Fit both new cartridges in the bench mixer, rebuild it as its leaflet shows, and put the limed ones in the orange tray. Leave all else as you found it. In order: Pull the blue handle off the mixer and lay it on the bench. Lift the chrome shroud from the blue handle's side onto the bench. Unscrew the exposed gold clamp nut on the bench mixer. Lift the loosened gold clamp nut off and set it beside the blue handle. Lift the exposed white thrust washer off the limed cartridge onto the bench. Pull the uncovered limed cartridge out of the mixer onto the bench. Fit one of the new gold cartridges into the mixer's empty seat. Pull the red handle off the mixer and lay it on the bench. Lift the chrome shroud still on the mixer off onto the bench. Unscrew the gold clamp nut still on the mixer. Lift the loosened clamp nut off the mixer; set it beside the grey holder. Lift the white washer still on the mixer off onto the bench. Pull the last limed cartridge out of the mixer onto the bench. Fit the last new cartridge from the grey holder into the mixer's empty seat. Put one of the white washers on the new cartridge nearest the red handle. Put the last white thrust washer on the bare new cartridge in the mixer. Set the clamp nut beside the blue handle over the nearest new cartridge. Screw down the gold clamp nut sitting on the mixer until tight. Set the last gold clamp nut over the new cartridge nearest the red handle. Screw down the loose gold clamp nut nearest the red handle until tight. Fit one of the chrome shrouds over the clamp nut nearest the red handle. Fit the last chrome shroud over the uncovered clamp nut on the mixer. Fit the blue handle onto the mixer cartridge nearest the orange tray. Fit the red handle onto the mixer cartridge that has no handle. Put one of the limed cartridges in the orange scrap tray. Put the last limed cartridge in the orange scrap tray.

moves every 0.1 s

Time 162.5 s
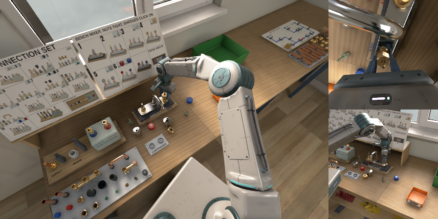C558 R499679385500600500423500563033e545578323 E541558

R500500500500556500500
R500500500500559500500
R500500500500559500500
R500500500500559500500
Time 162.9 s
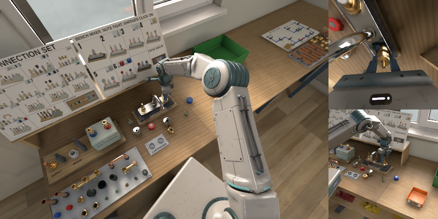C558 R499679385500600500494500600033e539575321 E541558

R501499500499559500500
R501499500499559501500e489495497
R501499500500559501500
R501499500500560501500
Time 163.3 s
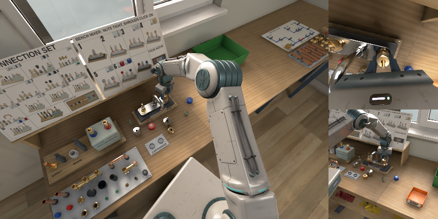C558 R499679385500600500570500571033e533573320 E541558

R500499500500560501500
R500499500500559501500
R500499500500559501500
R500499500500559501500
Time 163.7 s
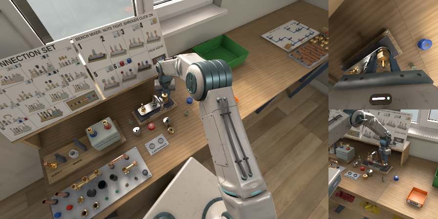C558 R499679385501600500600499495033e526571317 E541558

R500499500500559501500
R500499500500559501500
R500499500500559501500
R500498500500559501500
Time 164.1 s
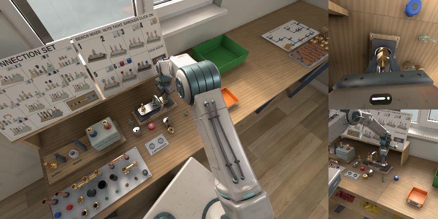C558 R499679385501600500563499423033e519571315 E541558

R500498500501559501500
R500498500501555501500
R500498501501536501500
hold
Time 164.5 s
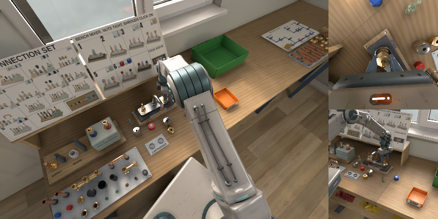C558 R499679385501600499507499400033e513572313 E541558

hold
R500498501501500501500
R500500500500500500500
hold
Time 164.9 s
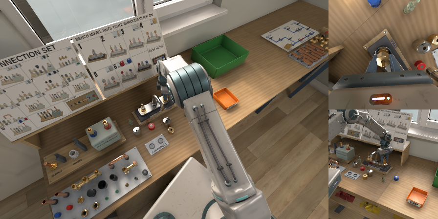C558 R499679385501600499505499400033e513572314 E541558

hold
hold
R500500500500500500500
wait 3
R500500500500500500512
hold
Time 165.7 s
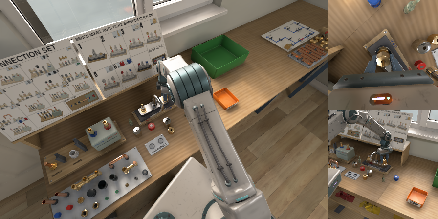C558 R499679385501600499504499400045e513572314 E541558

R500499500501499500500
R501499500501485501500
R500499500500463501500
R501500500500447500500
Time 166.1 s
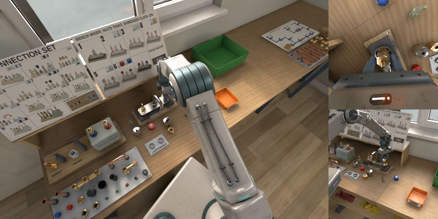C558 R499679385500600500527500404045e515571314 E541558

R500500500500441499500
R500500499500441499500
R500500500500441500500
R501500500500441500500
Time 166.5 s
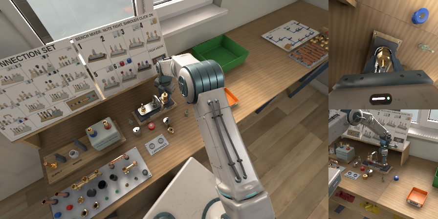C558 R499679385500600500590500456045e522571316 E541558

R501500500500441500500
R500500499500441500500
R500500499500441500500
R500500499500441500500
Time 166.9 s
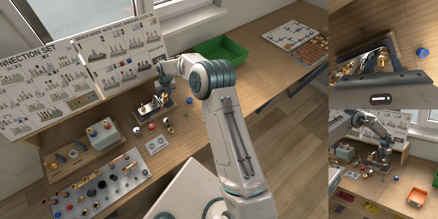C558 R499679385500600500593500537045e529572318 E541558

R500500500500441500500
R500500500501441500500
R500500500501441500500
R500500499500441500500
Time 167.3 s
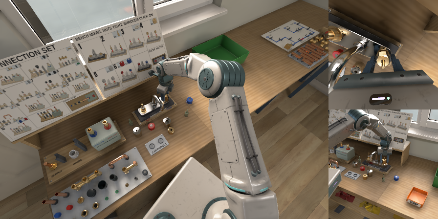C558 R499679385500600500544500590045e536573320 E541558

R500500500500441500500
R500500500500441500500
R500499500501441500500
R500500499501441500500
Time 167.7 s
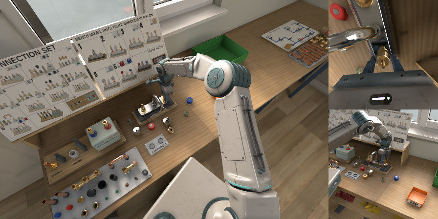C558 R499679385500600500453500588045e542577322 E541558

R500500499501441500500
R500500499500455500500
R500500500500478500500
hold
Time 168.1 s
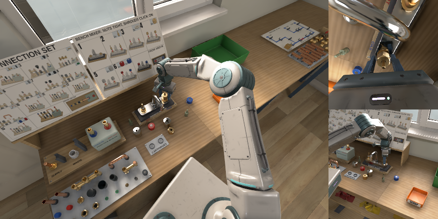C558 R499679385500600500411500546045e546579323 E541558

R500499500500500500460
R500500500500500500460
R500500500500500500467
hold
hold
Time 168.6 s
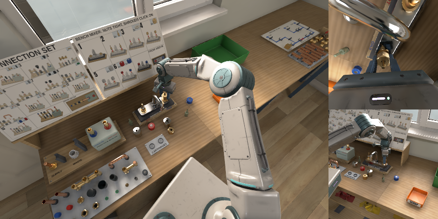C558 R499679385500600500411500545033e546579323 E541558

R500500500500515500500
R500500500500538500500
R500500500500554500500
R500500500500558500500
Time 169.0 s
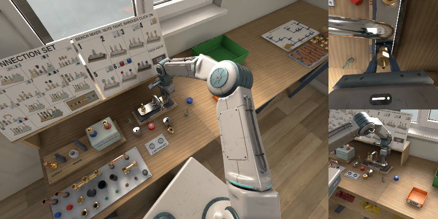C558 R499679385500600500439500579033e543577323 E541558

R501500500500559500500
R501500500500559500500
R501500500499559500500
R501500500499559500500
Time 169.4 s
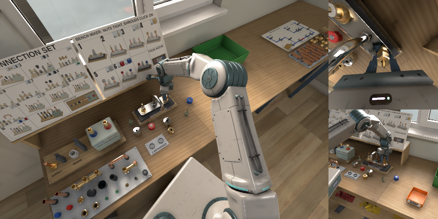C558 R499679385500600500517500599033e537574321 E541558

R501500500500559500500
R501500500500559500500
R501500500499559500500
R501499500499559500500
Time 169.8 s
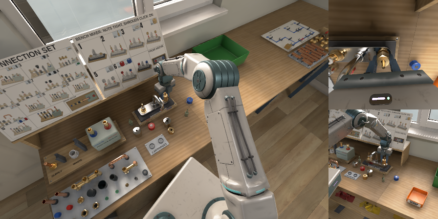C558 R499679385500600500578500562033e530572319 E541558

R501499500499560500500
R500499500500560501500
R500499500500559501500
R500499500500559501500
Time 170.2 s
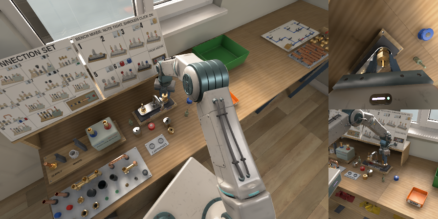C558 R499679385500600500596500472033e523571317 E541558

R500499500500559501500
R500499500500559501500
R500499500500559501500
R500499500500559501500
